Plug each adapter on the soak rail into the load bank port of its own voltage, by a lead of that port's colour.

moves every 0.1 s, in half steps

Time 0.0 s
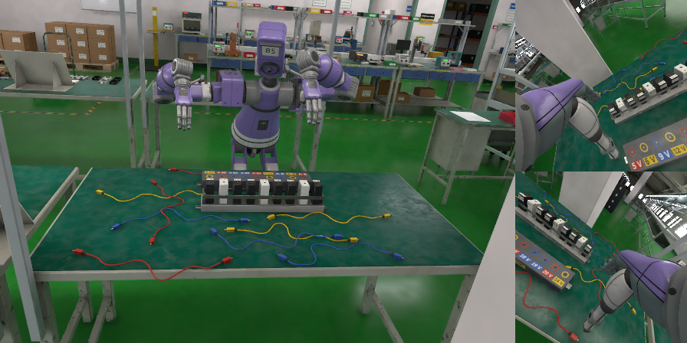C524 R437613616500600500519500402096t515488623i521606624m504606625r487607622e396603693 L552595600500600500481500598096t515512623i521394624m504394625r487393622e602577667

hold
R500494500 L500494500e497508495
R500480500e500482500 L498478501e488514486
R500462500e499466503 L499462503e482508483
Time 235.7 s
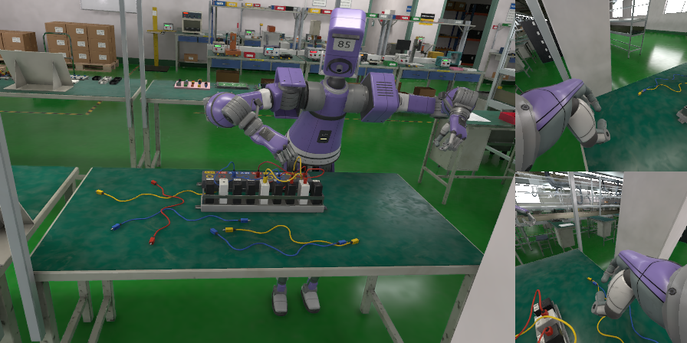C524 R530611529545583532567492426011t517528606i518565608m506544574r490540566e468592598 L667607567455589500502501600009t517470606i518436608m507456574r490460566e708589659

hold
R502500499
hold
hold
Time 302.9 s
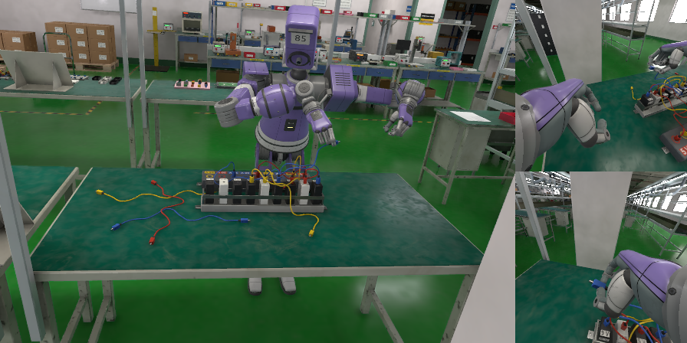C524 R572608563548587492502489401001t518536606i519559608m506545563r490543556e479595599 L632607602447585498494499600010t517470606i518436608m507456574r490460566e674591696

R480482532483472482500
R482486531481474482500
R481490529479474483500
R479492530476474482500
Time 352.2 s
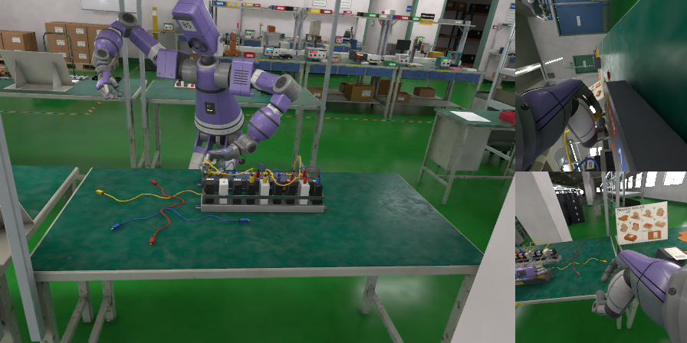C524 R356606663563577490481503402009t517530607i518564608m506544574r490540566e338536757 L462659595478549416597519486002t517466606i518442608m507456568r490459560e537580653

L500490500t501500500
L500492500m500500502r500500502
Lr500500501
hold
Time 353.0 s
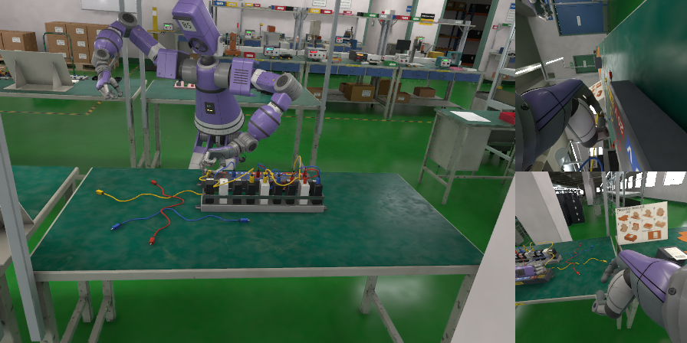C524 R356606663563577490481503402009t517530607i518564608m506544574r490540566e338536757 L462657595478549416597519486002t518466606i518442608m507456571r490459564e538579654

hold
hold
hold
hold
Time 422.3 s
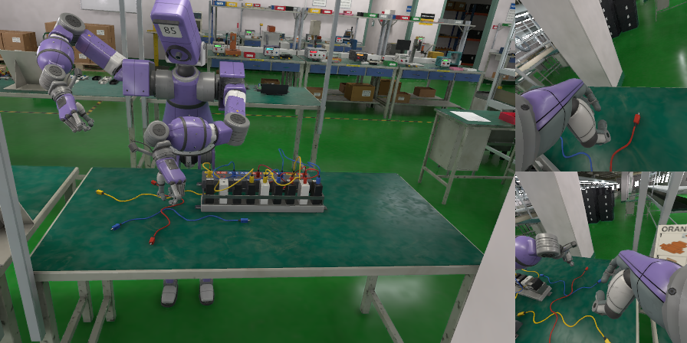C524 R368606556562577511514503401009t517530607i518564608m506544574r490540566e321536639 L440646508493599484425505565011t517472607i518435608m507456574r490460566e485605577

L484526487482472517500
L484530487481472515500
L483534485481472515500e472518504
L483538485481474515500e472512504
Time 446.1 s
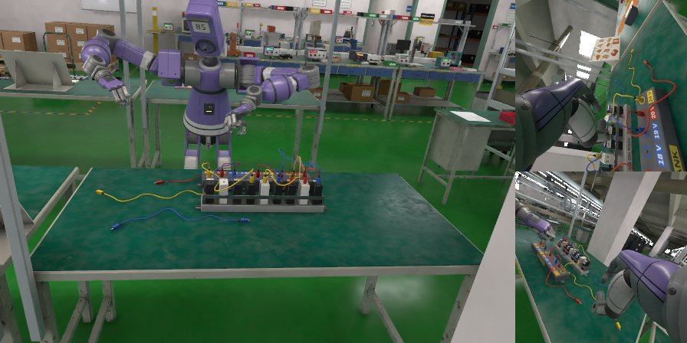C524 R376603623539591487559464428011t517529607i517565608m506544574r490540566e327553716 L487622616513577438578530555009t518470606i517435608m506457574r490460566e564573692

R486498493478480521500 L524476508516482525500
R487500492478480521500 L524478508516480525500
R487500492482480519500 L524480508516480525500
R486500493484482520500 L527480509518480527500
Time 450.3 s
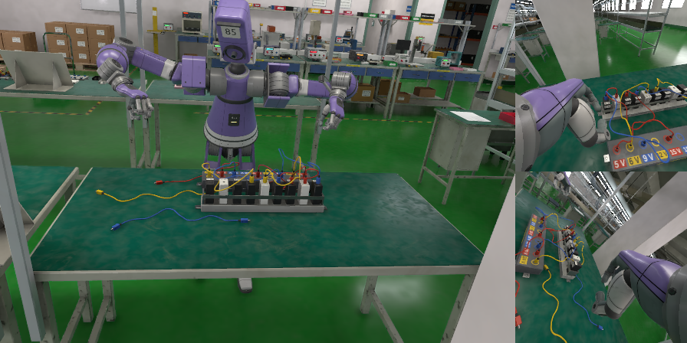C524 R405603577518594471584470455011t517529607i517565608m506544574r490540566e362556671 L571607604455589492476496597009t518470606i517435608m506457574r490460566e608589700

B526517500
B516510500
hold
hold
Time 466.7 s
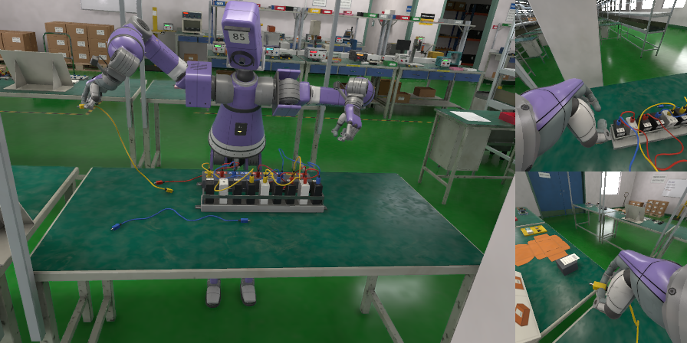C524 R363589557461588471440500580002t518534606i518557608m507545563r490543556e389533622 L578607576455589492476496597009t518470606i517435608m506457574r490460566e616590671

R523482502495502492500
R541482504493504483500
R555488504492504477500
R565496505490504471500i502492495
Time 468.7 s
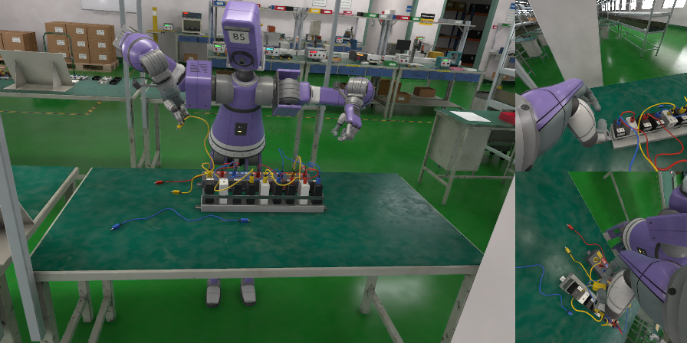C524 R445600559553576463500544590002t517534606i519557609m507545563r490543556e385541617 L578607576455589492476496597009t518470606i517435608m506457574r490460566e616590671

R574530497511512469500
R576532496511512469500
R576534496512514468500
R573534495514514470500
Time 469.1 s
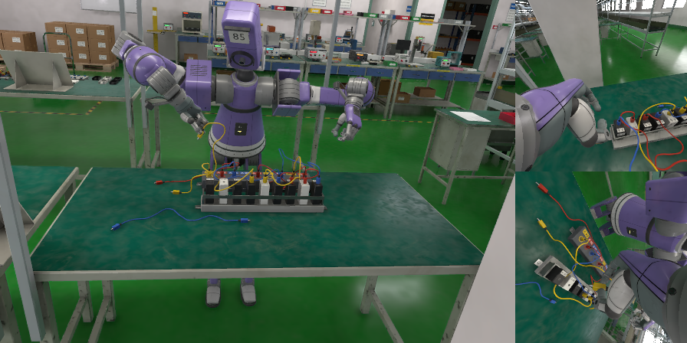C524 R463606558566566463518534592002t517534606i519557609m507545563r490543556e386545610 L578607576455589492476496597009t518470606i517435608m506457574r490460566e616590671

R572538493512514471500
R572542493513516472500
R570544494514518474500
R569550493514518474500
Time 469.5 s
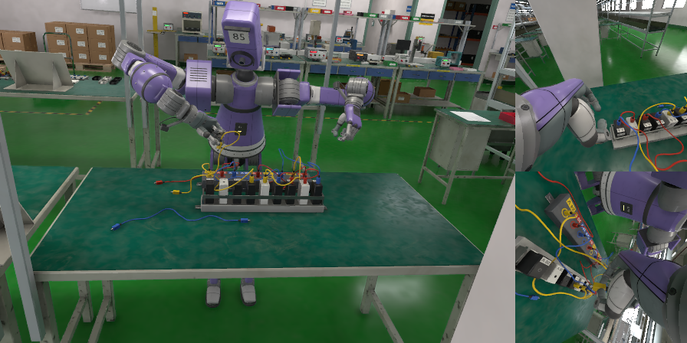C524 R479614557573556461535519592002t517534606i519557609m507545563r490543556e388552601 L578607576455589492476496597009t518470606i517435608m506457574r490460566e616590671

R568556491514518474500
R560562489513518477500t504518490i504481486
R553568489511516481500
R539566491507512486500
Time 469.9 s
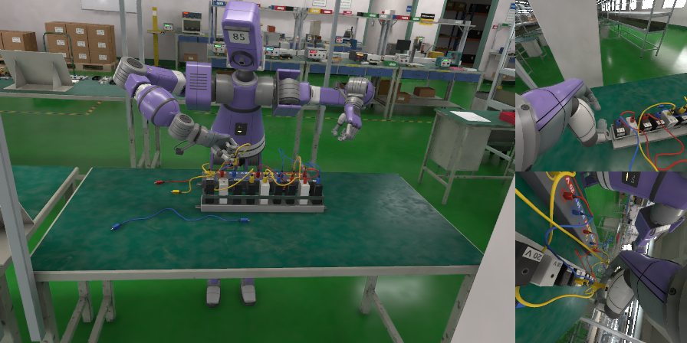C524 R492627555577548457547503588002t518534606i519557609m507545563r490543556e392565591 L578607576455589492476496597009t518470606i517435608m506457574r490460566e616590671

R525556491503508491500t502520488
R510542493502504496500
R503528498502502499500t501517491i503484490
R502512499t501512494i502488493m500501499r500500499
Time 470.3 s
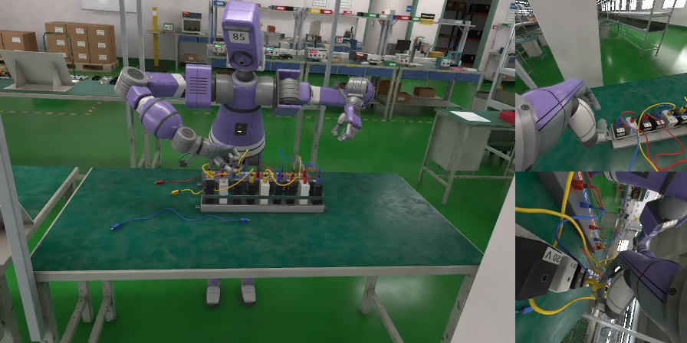C524 R494635553577547456550500587002t518534606i519557609m507545563r490543556e393573587 L578607576455589492476496597009t518470606i517435608m506457574r490460566e616590671

Rt501510495i502490494
R500502500
Rr500500501
hold
hold
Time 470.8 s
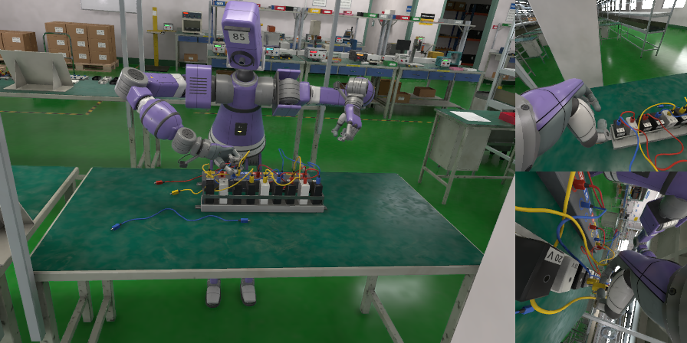C524 R494635553577547456550500587002t517534606i520557609m507546562r490543556e394573587 L578607576455589492476496597009t518470606i517435608m506457574r490460566e616590671

hold
hold
hold
hold
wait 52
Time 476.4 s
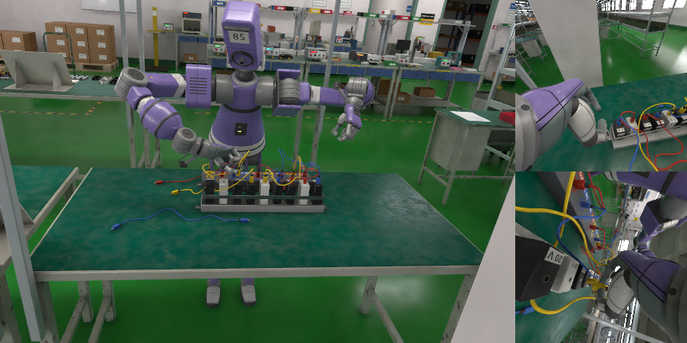C524 R494635553577547456550500587002t517534606i520557609m507546562r490544556e394573587 L578607576455589492476496597009t518470606i517435608m506457574r490460566e616590671

R500502500503500498500
R500506500506500494500
R498512501509500492500
R499514503509500492500
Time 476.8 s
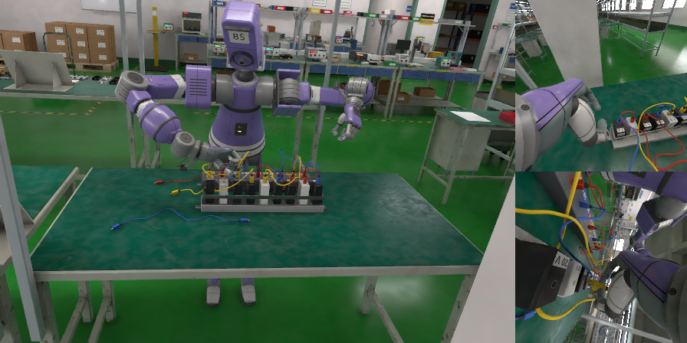C524 R494637554579546458550494587002t517534606i520557609m507546562r490544556e393576586 L578607576455589492476496597009t518470606i517435608m506457574r490460566e616590671

R501512502
R501512502502500499500
R500510500
R500506500
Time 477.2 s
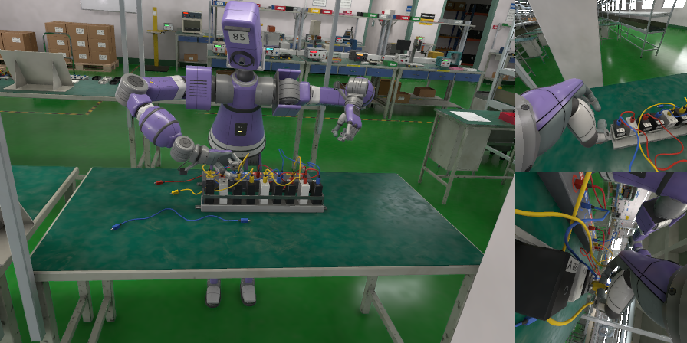C524 R494639554579545459550492586002t517534606i520557609m507546562r490544556e394578586 L578607576455589492476496597009t518470606i517435608m506457574r490460566e616590671

R500504500
R500504500
R500504500
R500506500
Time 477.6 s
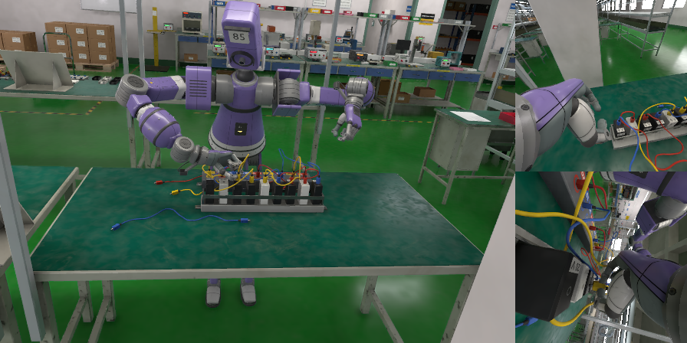C524 R494640554579545459550492586002t517534606i520557609m507546562r490544556e394579586 L578607576455589492476496597009t518470606i517435608m506457574r490460566e616590671

R500506500
R500506500t502512494i501488492m500499501
R500508500t502514493i501486491
Rt503515492i502484490
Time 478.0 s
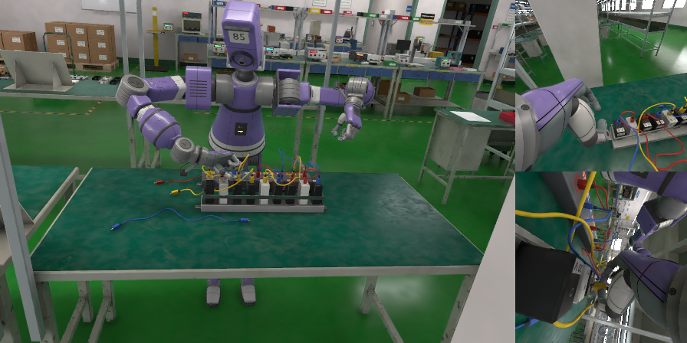C524 R494641554579545459549492587001t516535606i520557609m507545563r490544556e394579585 L578607576455589492476496597009t518470606i517435608m506457574r490460566e616590671

Rt503517490i502483488
R499504498t504519489i503481487
Rt504520488i504480486
hold
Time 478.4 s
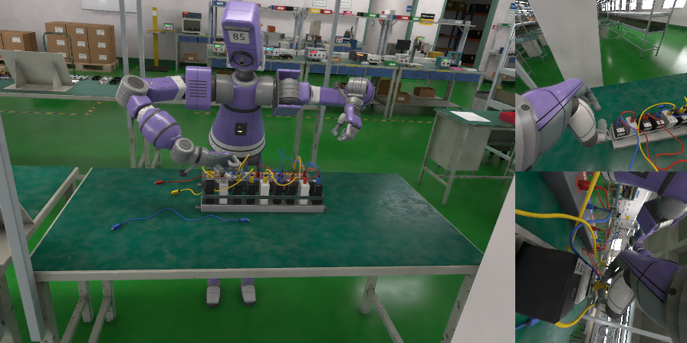C524 R494641554579545459550492586001t516535606i518557609m507545563r490544556e394579585 L578607576455589492476496597009t518470606i517435608m506457574r490460566e616590671

hold
hold
hold
R499504498
R499506498
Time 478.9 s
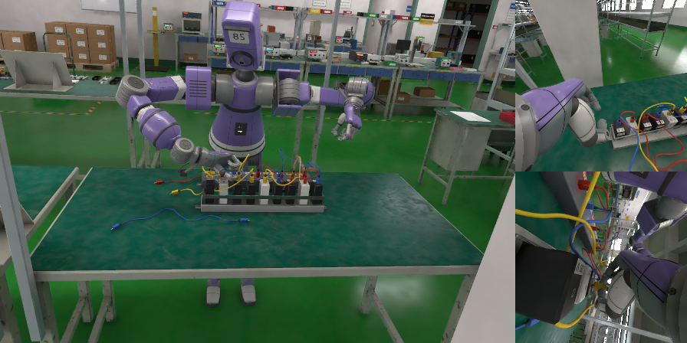C524 R494641554579545459549492587001t516535606i519557610m507545563r490544556e394579585 L578607576455589492476496597009t518470606i517435608m506457574r490460566e616590671

R499508498
R499510498
R498512497500500500500
R498512497
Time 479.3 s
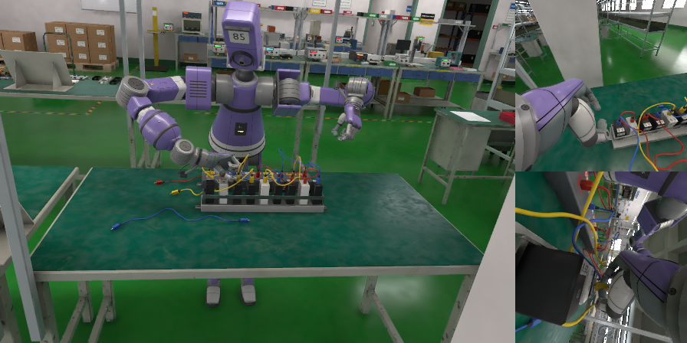C524 R494642554579545459549492587000t515535606i518557610m507545563r490544556e394580585 L578607576455589492476496597009t518470606i517435608m506457574r490460566e616590671

R499512498
R499514498
R497514499
R497512499
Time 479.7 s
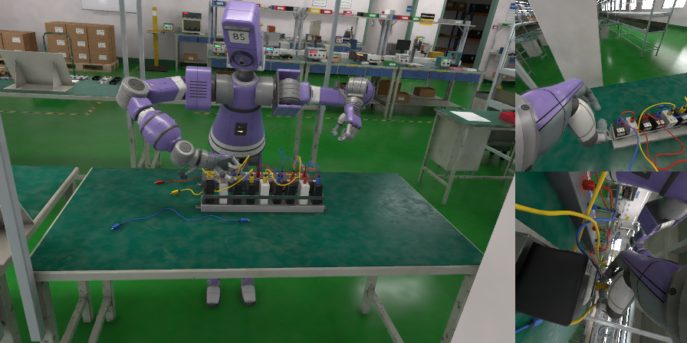C524 R495643554580545459549492587000t514536605i518557610m507545563r490544556e394581585 L578607576455589492476496597009t518470606i517435608m506457574r490460566e616590671

R496510498
hold
hold
hold
R498504497t505515492i504483488
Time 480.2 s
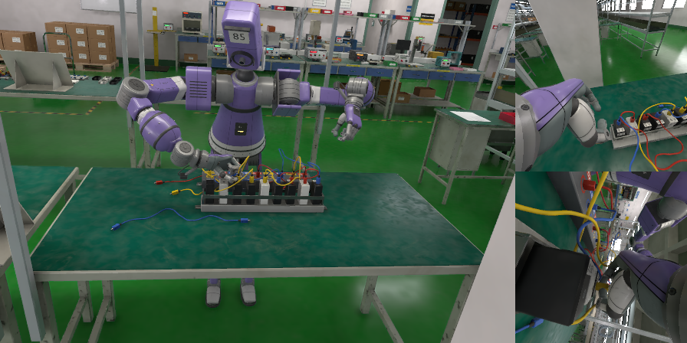C524 R494643554580545459549492587000t514536605i518557610m507545563r490544556e395581585 L578607576455589492476496597009t518470606i517435608m506457574r490460566e616590671

R499500498t505511495i503487491
R499498498t504508496i502489493
R499496498t503506498i502491495
R500496500t502504499i501494496
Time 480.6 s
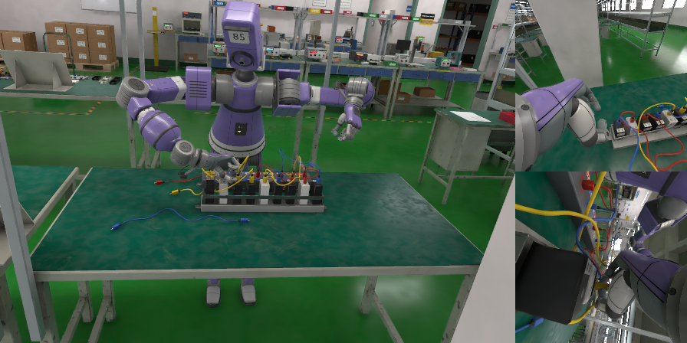C524 R494643554579545459549492587001t516535606i518557610m507545563r490544556e394581585 L578607576455589492476496597009t518470606i517435608m506457574r490460566e616590671

Rt502503499i501495497m500500502r500499501
Rm500500503r500498503
Rm500499504
Rr500499503
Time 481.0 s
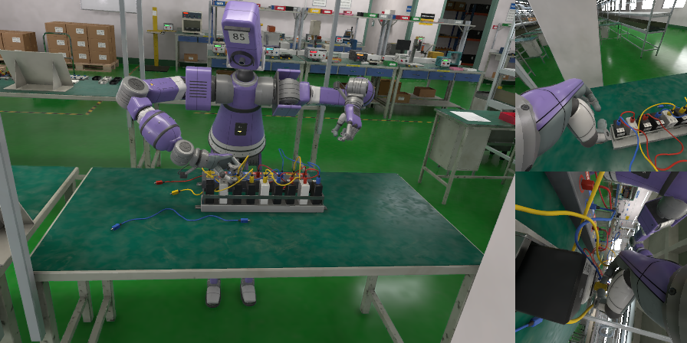C524 R494643554579545459549492587002t517534606i518557609m507544566r490542558e394580585 L578607576455589492476496597009t518470606i517435608m506457574r490460566e616590671

hold
Rm500500501
Rt501503499i501496498m500500502r500500501
hold
Rt500501499i500499498m500500502r500499502
Rt500498500i499503499m500499503r500499504
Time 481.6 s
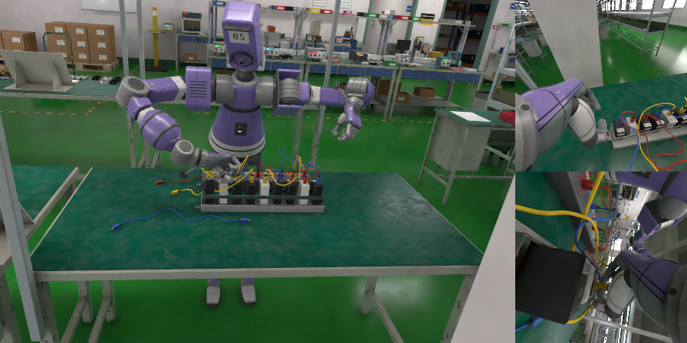C524 R494643554579545459549492587002t517534606i518557609m507543569r490541561e394580585 L578607576455589492476496597009t518470606i517435608m506457574r490460566e616590671

Rt500496501i499506498m500500505r500499505
Rt500496502i499506499
R500500500t500497500
Rt500499499
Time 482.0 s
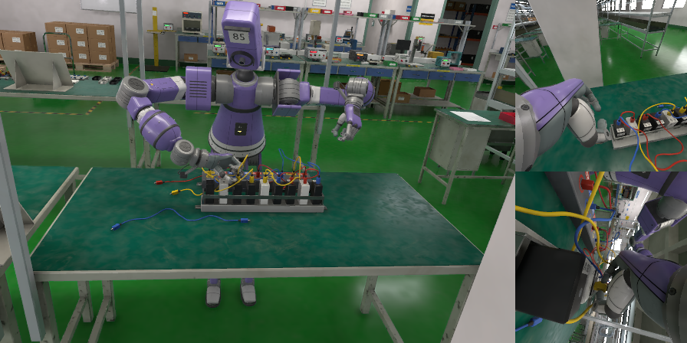C524 R494642554579545459549492587009t517530608i518563608m507543574r490540566e394580585 L578607576455589492476496597009t518470606i517435608m506457574r490460566e616590671

Rt500500499
hold
hold
R498498501
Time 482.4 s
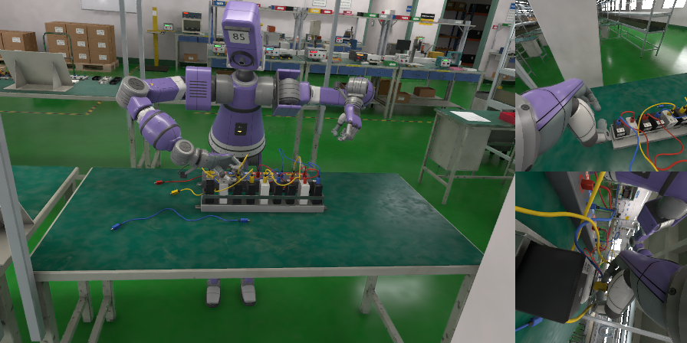C524 R494642554579545459549492587009t517530607i518564608m507543574r490540566e394580585 L578607576455589492476496597009t518470606i517435608m506457574r490460566e616590671

R487490506
R473480513
R463472520
R459470522
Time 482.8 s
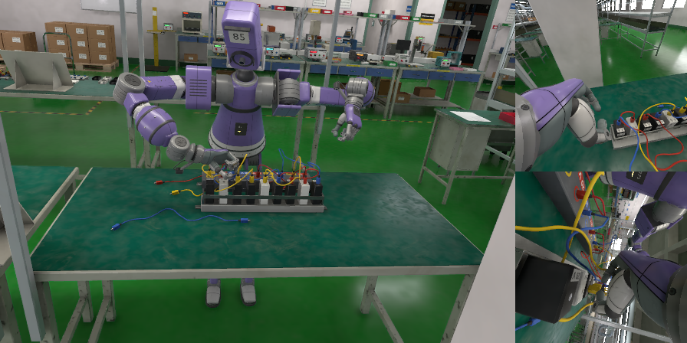C524 R489638556579545459550492586009t517530607i518564608m507543574r490540566e390577589 L578607576455589492476496597009t518470606i517435608m506457574r490460566e616590671

R470478517
R482486509
R491494504
hold
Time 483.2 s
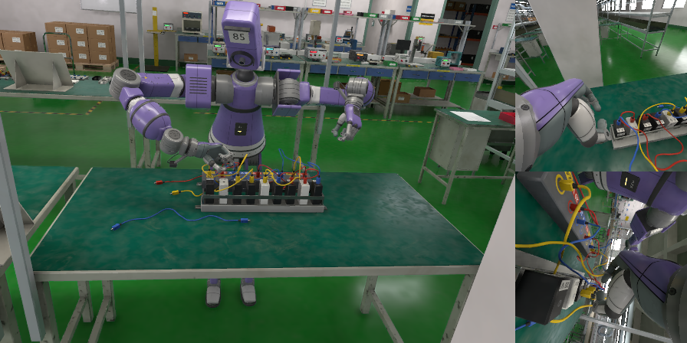C524 R484635559579545459550492586009t517530607i518564608m507543574r490540566e385575594 L578607576455589492476496597009t518470606i517435608m506457574r490460566e616590671

hold
hold
hold
R486488497 L482498495t500501500i500499499
R469474496501500497500 L463494488500502500500
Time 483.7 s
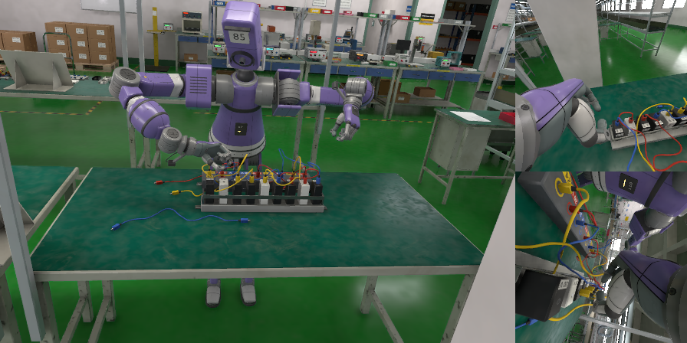C524 R482633558579545459549492586009t517530607i518564608m507543574r490540566e385575595 L576607575455589493476496597010t518471606i518435608m506457574r490460566e616589670

R452462496502504496500 L443494482i500499500
R437454496507508496500 L424498476498504501500t500501500
R424446497512512492500e454502568 L409500471498504501500
R418446499517516489500e450516581 L401500469498504501500
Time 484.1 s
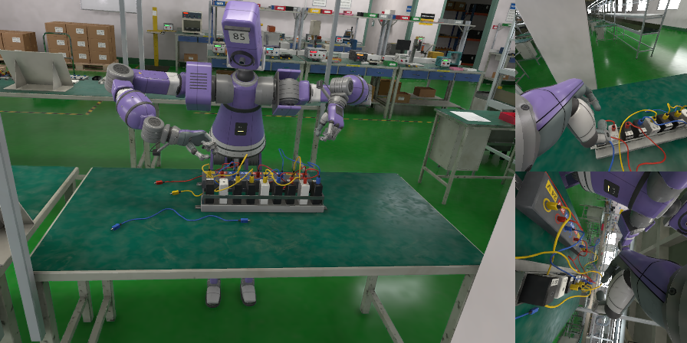C524 R467622558578544456555483582009t517530607i518564608m507543574r490540566e376573607 L558606570454589493479497598011t517471606i518434608m506457574r490460566e617583660

R425454502520518487500e458528575 L400500468498504501500
R434462505523520485500 L401502467498504501500
R441466505525522484500 L400504465497504499500
R447472506527520482500 L399506463497504499500
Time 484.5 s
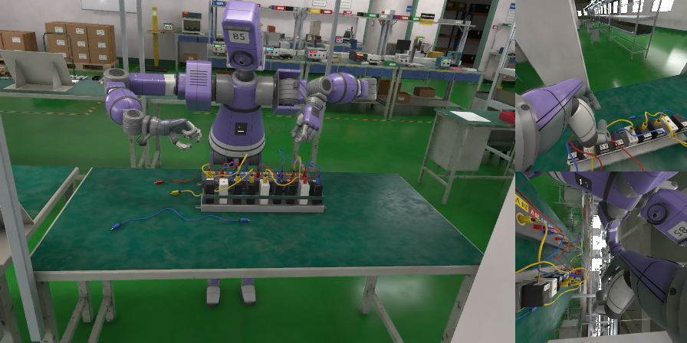C524 R453614559576543452564463567009t517530607i518564608m507543574r490540566e368581623 L536607562454589494482498598011t517472606i518434608m506457574r490460566e614573639

R454478506527518482500 L402506464498504501500
R457482507528518481500 L399510463498504501500
R461484506528516481500 L401512462498504501500e440470401
R464486504528516481500 L403512461498504501500e435474409
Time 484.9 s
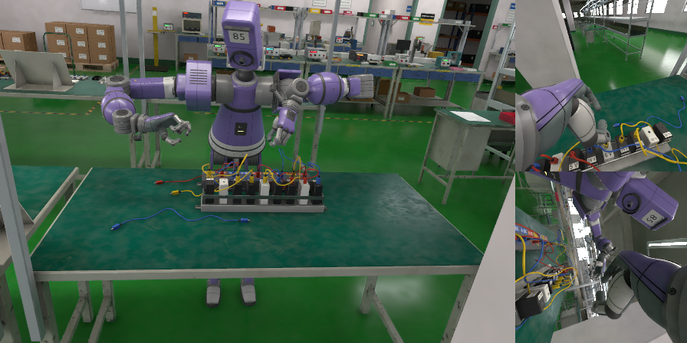C524 R444610560576543451565441548009t517530607i518564608m507543574r490540566e366589635 L514609554454589495486499599011t517472606i518434608m506457574r490460566e603566617

R467486505530514483500 L402516459497502499500e426482410
R470488505531514485500 L403520458497502499500e420494414
R472492504531512485500 L408524458497504499500e423502426
R474492505532512484500 L410528458e414508432
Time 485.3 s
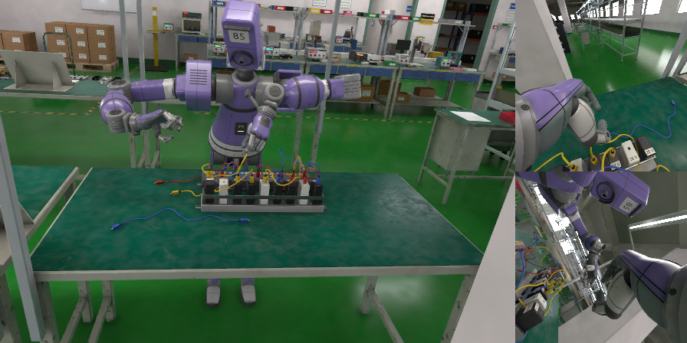C524 R437608561576545454561425526009t517530607i518564608m507543574r490540566e365594642 L493614545454589495488500599011t517472606i518434608m506457574r490460566e586563598

R476492504532510484500 L416536460499502498500e418512441
R478492503532510484500 L423538460
R479494502533510485500 L441538465499500498500
R482496502533508488500 L460536471499500498500
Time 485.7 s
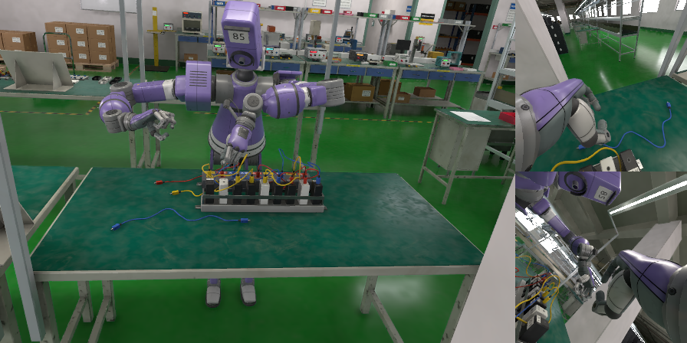C524 R432606562578548460552415501009t517530607i518564608m507543574r490540566e366597648 L478622537456589495489500599011t517472606i518434608m506457574r490460566e569567587

R484494501533506488500 L476526482
R484496501534506487500 L486518490
R486498500534506490500 L494510494500500500500
R487498499534506490500
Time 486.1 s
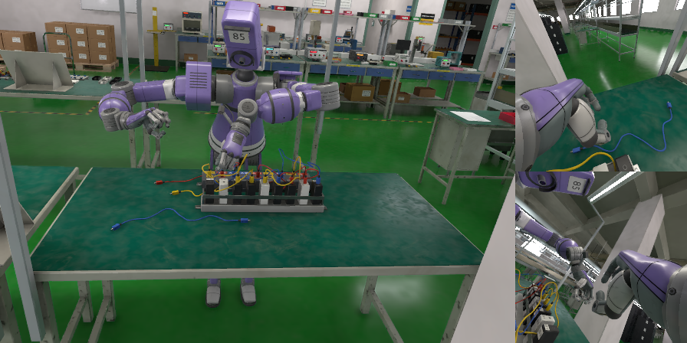C524 R429605562581550469544414476009t517530607i518564608m507543574r490540566e366597651 L475626534456590495489500599011t517472606i518434608m506457574r490460566e565571584

R489498498537506490500
R489498498536506493500
R492498498536506493500
R493498497536504493500
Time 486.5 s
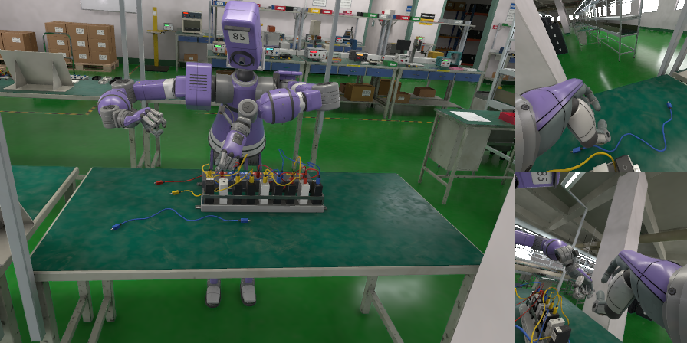C524 R427605562583552480537422450009t517530607i518564608m507543574r490540566e366595653 L475626535456590495489500599011t517472606i518434608m506457574r490460566e565571584

R492500496536504493500
R494500494536504496500
R496500493537504497500
R498500494537504497500
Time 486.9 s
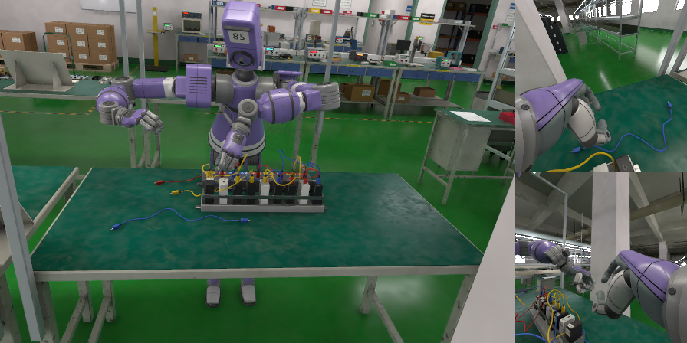C524 R426605561584553493534437430009t517530607i518564608m507543574r490540566e365592653 L475626535456590495489500599011t517472606i518434608m506457574r490460566e565571584

R500502493538504499500
R502502492537504502500
R502502489534504501500
R503504491532504501500
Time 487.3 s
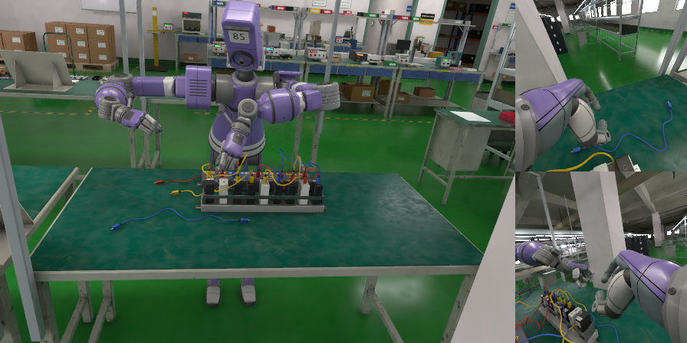C524 R426606560584554505531459414009t517530607i518564608m507543574r490540566e365589650 L475626535456590495489500599011t517472606i518434608m506457574r490460566e565571584

R504504492528504503500e501498487
R503504493523502502500e500504488
R501504494516502502500
R502506496510502501500
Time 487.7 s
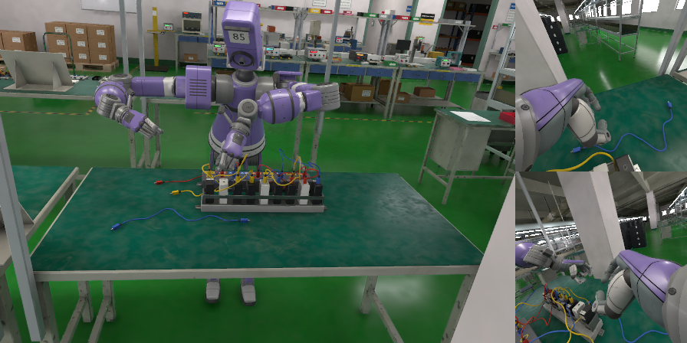C524 R427607559583554512530473408009t517530607i518564608m507543574r490540566e365589647 L475626534456590495489500599011t517472606i518434608m506457574r490460566e565571584

hold
hold
hold
B497499500
B489495500
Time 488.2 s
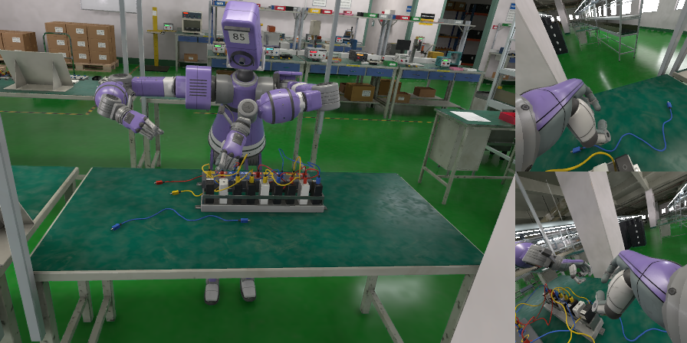C524 R427607559583554512530474408009t517530607i518564608m507543574r490540566e365588647 L475626535456590495489500599011t517472606i518434608m506457574r490460566e565571585

L499498503 B477489500
B465483500
B455479500
B450476500
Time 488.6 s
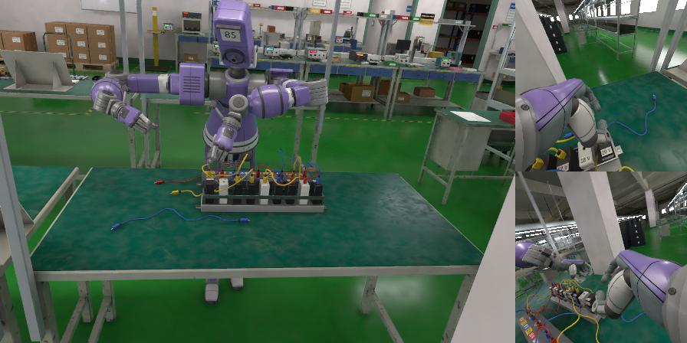C524 R417607575583554512530474408009t517530607i518564608m507543574r490540566e356588661 L465625551456590495489500599011t517472606i518434608m506457574r490460566e557571598

B447474501
B444473501
B446475500
B451477500
